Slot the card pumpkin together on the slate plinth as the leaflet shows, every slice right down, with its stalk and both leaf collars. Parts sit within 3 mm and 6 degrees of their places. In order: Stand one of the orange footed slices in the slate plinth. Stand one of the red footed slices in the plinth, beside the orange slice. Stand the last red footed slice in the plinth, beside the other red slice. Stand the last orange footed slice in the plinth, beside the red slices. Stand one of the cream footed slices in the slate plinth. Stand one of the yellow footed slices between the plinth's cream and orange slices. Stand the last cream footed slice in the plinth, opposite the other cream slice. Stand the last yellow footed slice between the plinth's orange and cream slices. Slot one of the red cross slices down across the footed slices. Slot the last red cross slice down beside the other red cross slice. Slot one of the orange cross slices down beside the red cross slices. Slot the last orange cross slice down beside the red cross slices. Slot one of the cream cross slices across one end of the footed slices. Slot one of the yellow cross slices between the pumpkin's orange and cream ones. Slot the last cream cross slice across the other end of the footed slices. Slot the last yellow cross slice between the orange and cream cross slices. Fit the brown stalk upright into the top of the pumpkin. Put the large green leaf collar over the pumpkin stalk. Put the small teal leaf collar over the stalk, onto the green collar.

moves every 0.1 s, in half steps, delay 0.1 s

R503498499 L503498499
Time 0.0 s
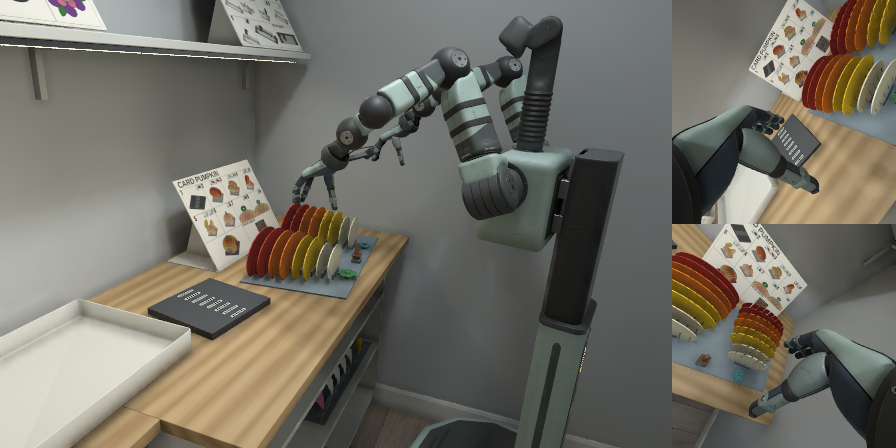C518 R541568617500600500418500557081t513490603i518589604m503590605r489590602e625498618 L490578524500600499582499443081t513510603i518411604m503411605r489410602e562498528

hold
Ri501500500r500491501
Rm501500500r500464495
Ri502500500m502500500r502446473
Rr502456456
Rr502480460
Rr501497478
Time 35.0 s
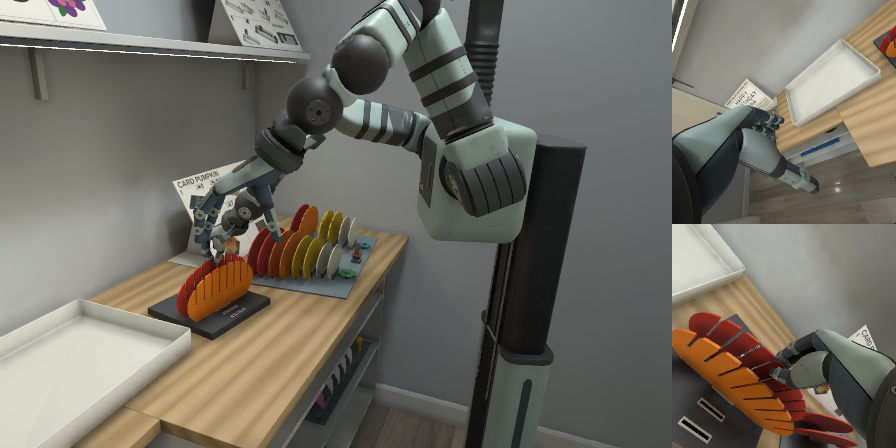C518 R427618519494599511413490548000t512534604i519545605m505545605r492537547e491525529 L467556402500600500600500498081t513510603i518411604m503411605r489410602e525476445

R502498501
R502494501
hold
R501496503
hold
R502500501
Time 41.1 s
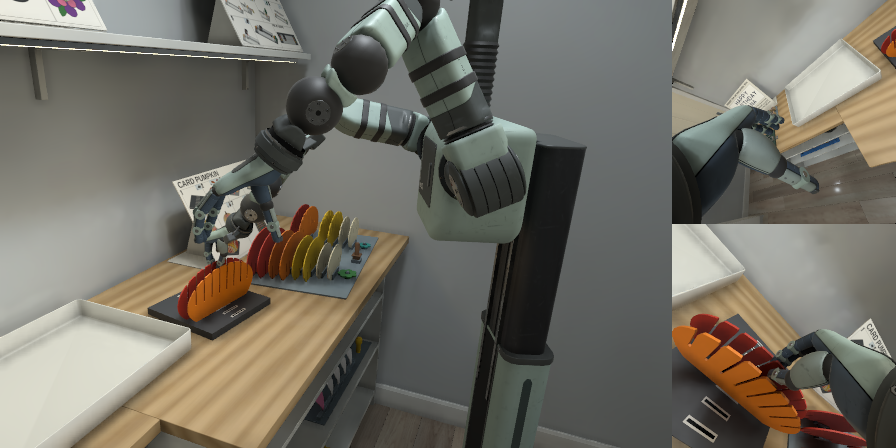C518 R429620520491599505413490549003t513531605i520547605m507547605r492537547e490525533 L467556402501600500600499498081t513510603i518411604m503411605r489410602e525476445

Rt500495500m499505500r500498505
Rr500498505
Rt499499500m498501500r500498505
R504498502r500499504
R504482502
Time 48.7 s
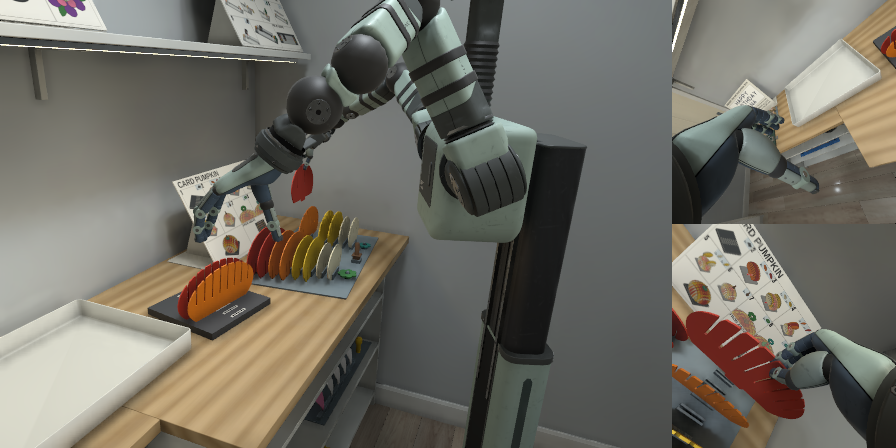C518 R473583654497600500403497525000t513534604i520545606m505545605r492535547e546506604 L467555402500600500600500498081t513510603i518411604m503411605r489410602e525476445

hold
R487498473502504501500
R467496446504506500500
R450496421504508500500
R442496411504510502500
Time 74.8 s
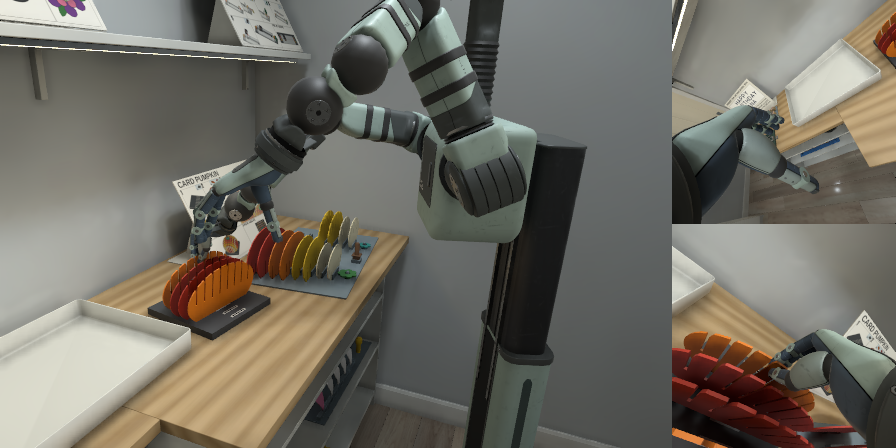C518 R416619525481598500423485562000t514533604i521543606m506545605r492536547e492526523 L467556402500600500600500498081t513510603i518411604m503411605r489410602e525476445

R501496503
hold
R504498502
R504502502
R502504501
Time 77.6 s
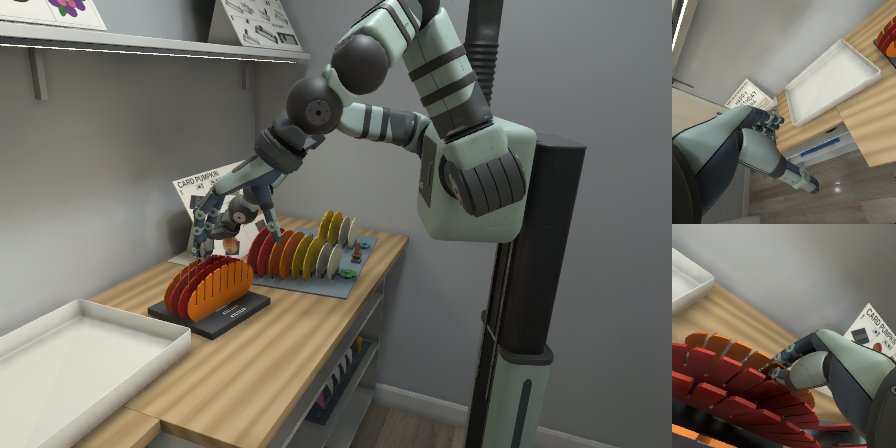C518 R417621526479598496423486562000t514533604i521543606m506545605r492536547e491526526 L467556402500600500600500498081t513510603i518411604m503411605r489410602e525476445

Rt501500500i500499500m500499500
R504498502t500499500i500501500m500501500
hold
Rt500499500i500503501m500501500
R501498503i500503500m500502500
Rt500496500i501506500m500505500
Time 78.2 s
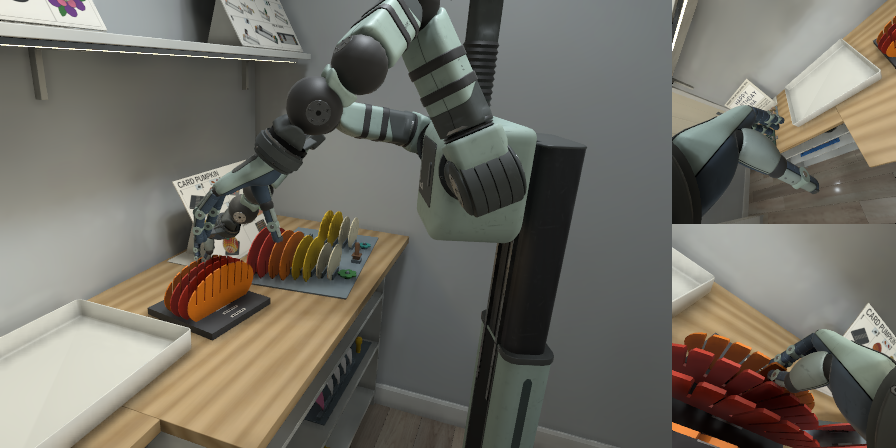C518 R417621526479598496423486562003t513530604i521545606m506547605r492536547e491526526 L467556402500600500600500498081t513510603i518411604m503411605r489410602e525476445

Rt500495500i500508500m500505500r500499504
Ri499507500r500498505
R504492500t499497500m499501500r500498506
R504476500t499497500i499501499r500499505
R504456500
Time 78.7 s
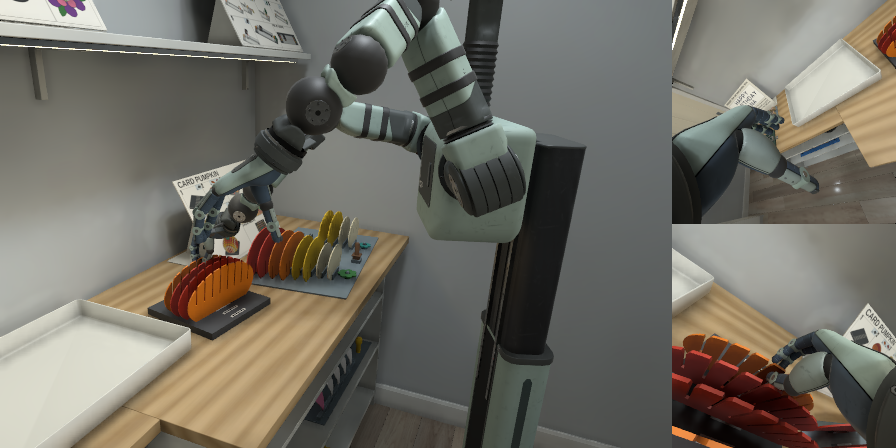C518 R417619526479598496423486562013t513526604i520552606m505552605r492533553e491524526 L467556402501600500600499498081t513510603i518411604m503411605r489410602e525476445

R502438501
R502434501t500501500
R502444501t500502500r500500501
R503464504
R501482503
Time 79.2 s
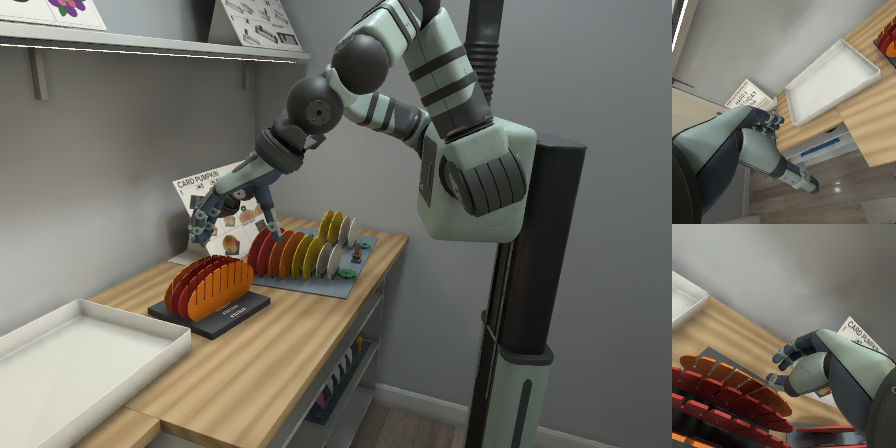C518 R417605526479598496423486562013t513526604i520552605m505551605r492534555e494514527 L467556402500600500600500498081t513510603i518411604m503411605r489410602e525476445

hold
hold
hold
B500502497
B502508484
B504517466
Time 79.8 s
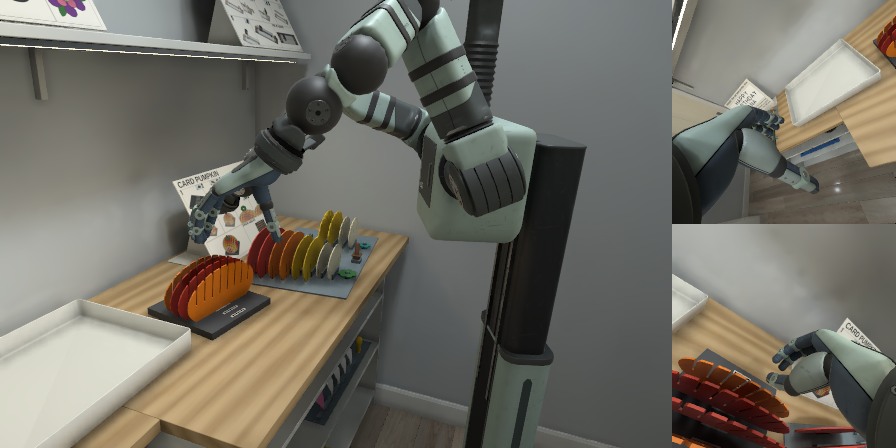C518 R417605527479598496424486563012t513527604i520552605m505551605r492534556e495513527 L466556402500600500600500497081t513510603i518411604m503411605r489410602e524476444

B506524452
B507525450
B506520460
B503511478
R506498505499500502500
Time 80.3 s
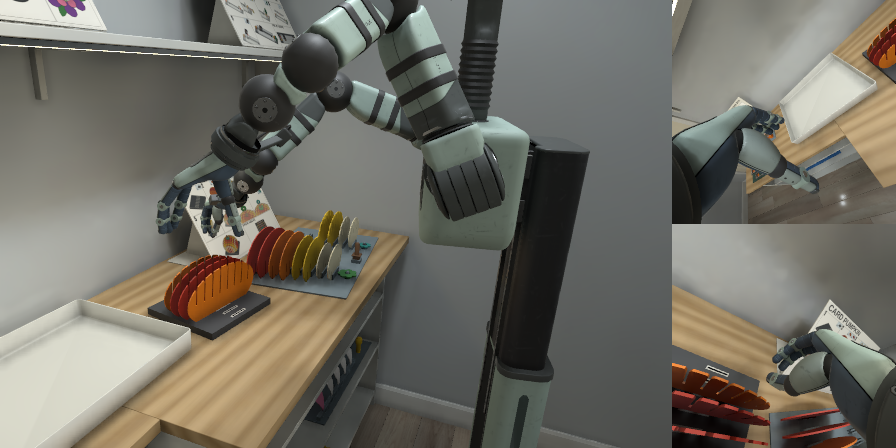C518 R421605539479598499433486573012t513527604i520552605m505551605r492534556e498513529 L452556408501600500599499483081t513510603i518411604m503411605r489410602e516476443

hold
hold
hold
hold
hold
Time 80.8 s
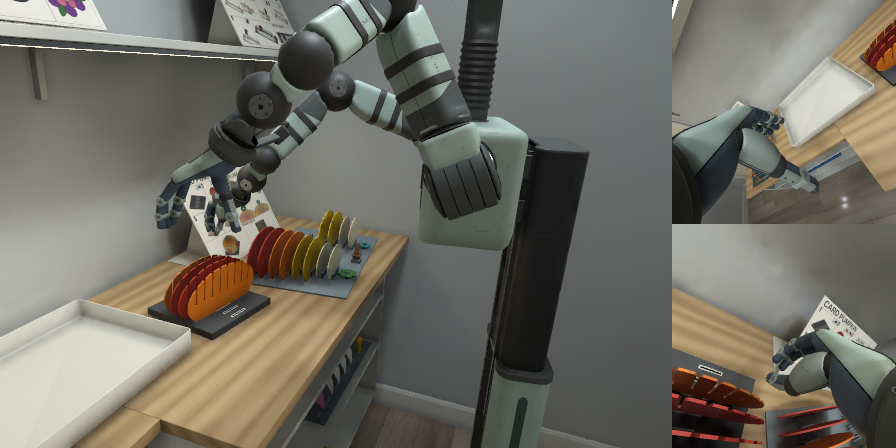C518 R422605541478598499434486574012t513527604i520552605m505551605r492534556e498513529 L451555410500600500598500482081t513510603i518411604m503411605r489410602e516476443

hold
hold
hold
hold
R522500522500496500500
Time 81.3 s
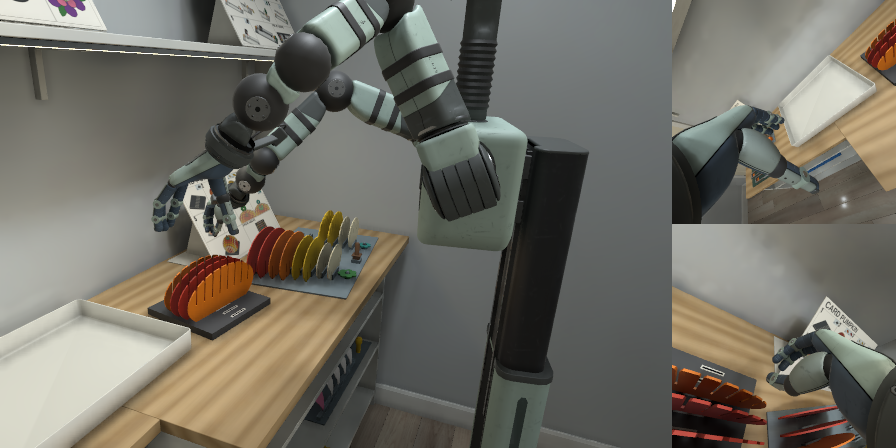C518 R422605541479598499434486574012t513527604i520552605m505551605r492534556e498513529 L451556410500600500598500482081t513510603i518411604m503411605r489410602e516476443

R543500544498492499500
R564500565498490499500
R575500578496488498500
R581500585496488498500
R582500583496486498500
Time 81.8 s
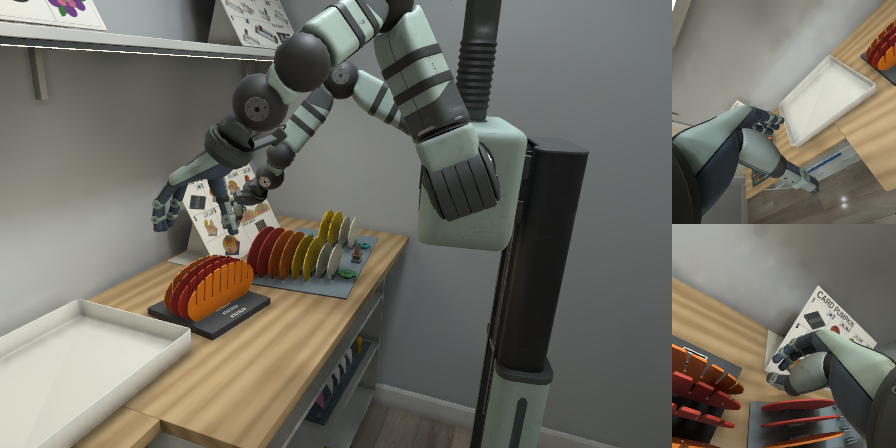C518 R436605555480598496428488569012t513527604i520552605m505551605r492534556e504503544 L451556410500600500598500482081t513510603i518411604m503411605r489410602e516476443

R582500583497486496500
R582500583497486496500
R582500583497486496500
R582502583496488498500
R582500583498488499500
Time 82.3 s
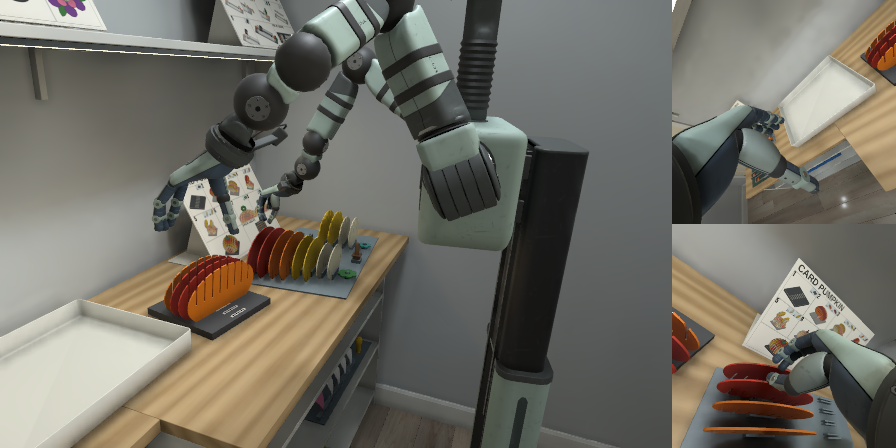C518 R457606577483598491420491559012t513527604i520552605m505551605r492534556e518497567 L451556410500600500598499482081t513510603i518411604m503411605r489410602e516476443

R582500583499486497500
R582500583497484496500
R582502583497486496500
R580500582499486497500
R580500582499486497500
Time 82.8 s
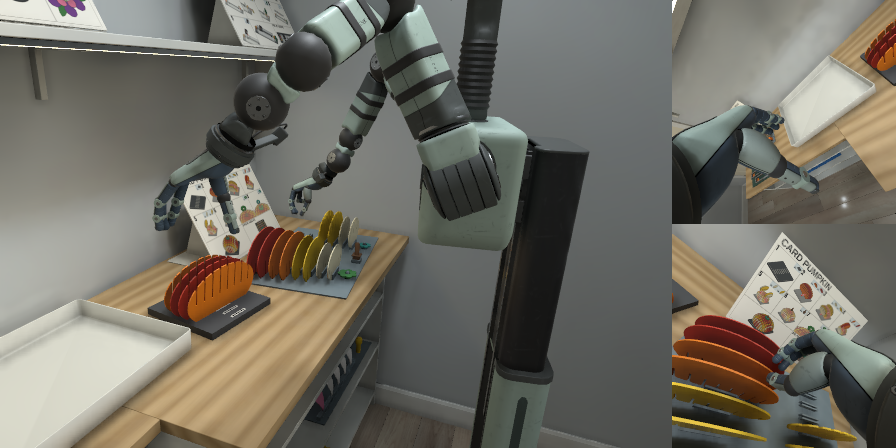C518 R478606599487598487413495549012t513527604i520552605m505551605r492534556e537498584 L451555410500600500598500482081t513510603i518411604m503411605r489410602e515476443

R581500580499486497500
R583500581499486497500
R581500580499486497500
R581500580499486497500
R580500582499486497500
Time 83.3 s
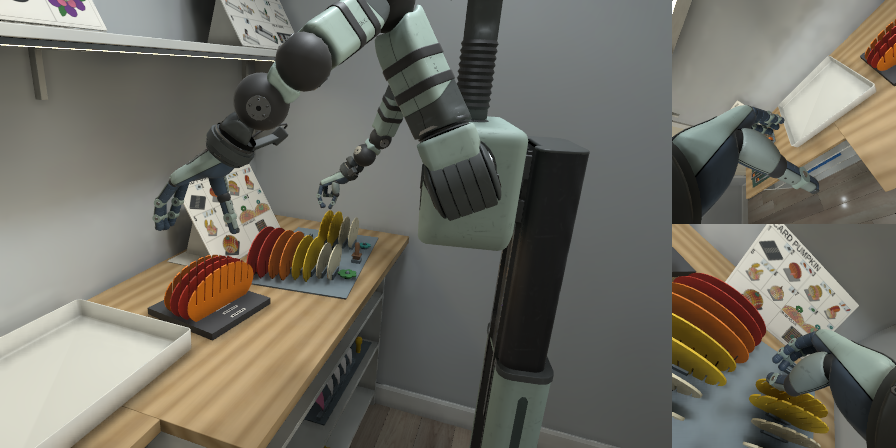C518 R499607621491598484407497538012t513527604i520552605m505551605r492534556e551503593 L451555410500600500598500482081t513510603i518411604m503411605r489410602e515476443

R581502580499488497500
R576510576499488497500
R569520568499488497500
R550542547499492497500
R526558524
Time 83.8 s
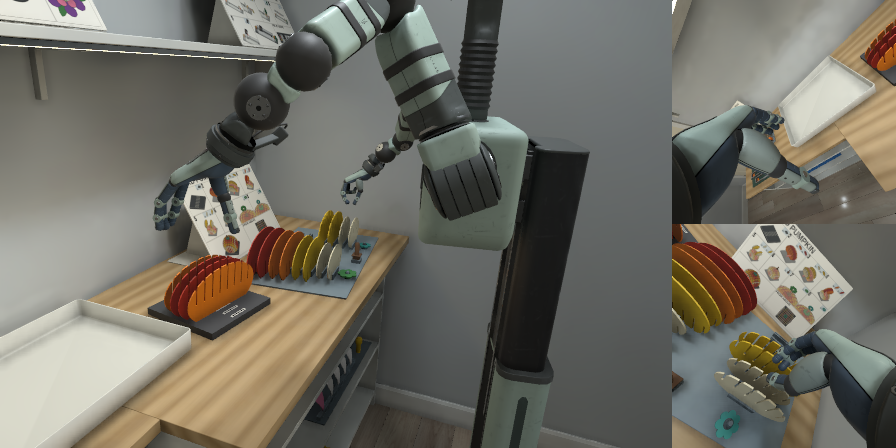C518 R519610641496598482404500527012t513527604i520552605m505551605r492534556e562517601 L451555410500600500598500482081t513510603i518411604m503411605r489410602e515476443

R510558507
R503546499
R501524498
R501508498
hold
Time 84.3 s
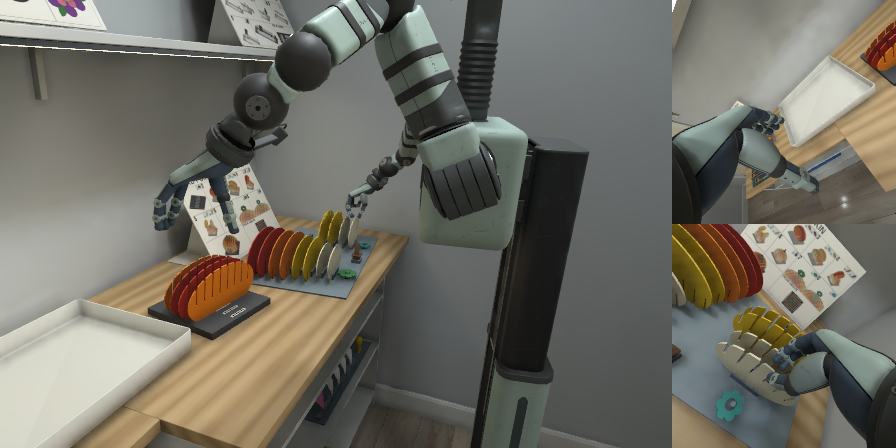C518 R520622643496598482403501526012t513527604i520552605m505551605r492534556e564526604 L451556410500600500598499482081t513510603i518411604m503411605r489410602e515476442

hold
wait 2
R500496496
R499496493
hold
hold
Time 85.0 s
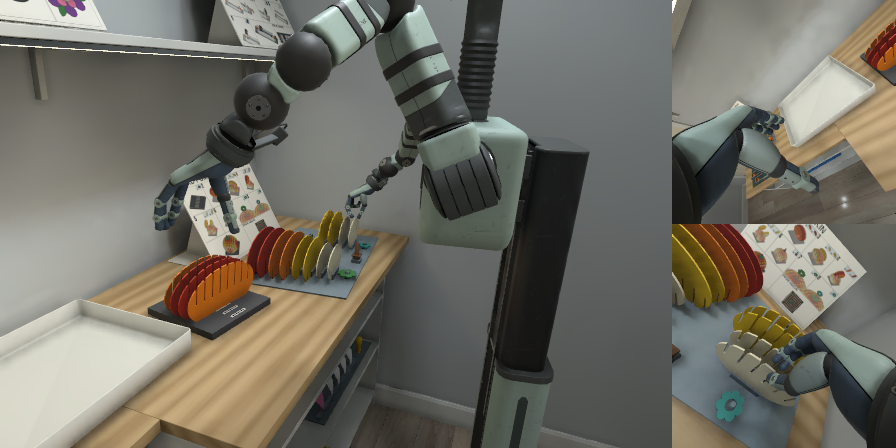C518 R520622643496598482404501526012t513527604i520552605m505551605r492534556e563525604 L451555410500600500598500482081t513510603i518411604m503411605r489410602e515476443

hold
R501508494500498500500
R502518492i500499500m500498500
R501524494i499500500m500499500
R502522496t501506499i499498500m500497499r500500499
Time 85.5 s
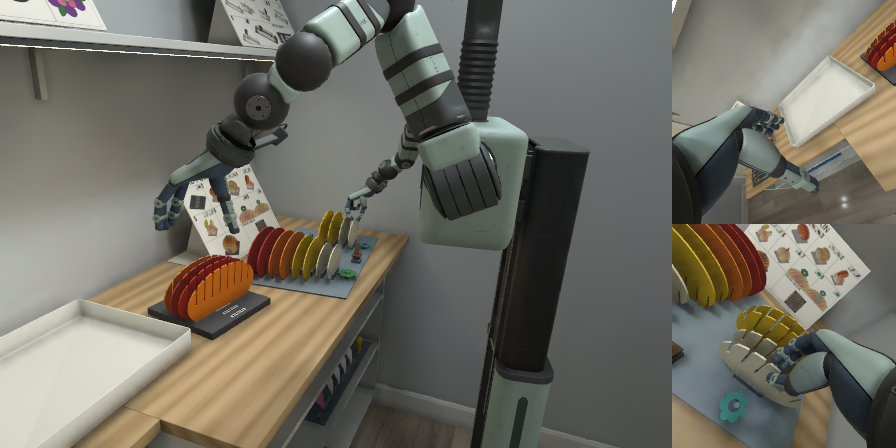C518 R520626642496598482403501525011t513527604i520551605m505550605r492534556e564528604 L451555410500600500598500482081t513510603i518411604m503411605r489410602e515476443

R502512496t500502500i500498500m500499500r499500500
Rt500503499m500498499
R501498498t500507498i500496499m500496499r500500498
Rt500500501i500498500m500499500r501500500
Rt500501502i500496501m500497501
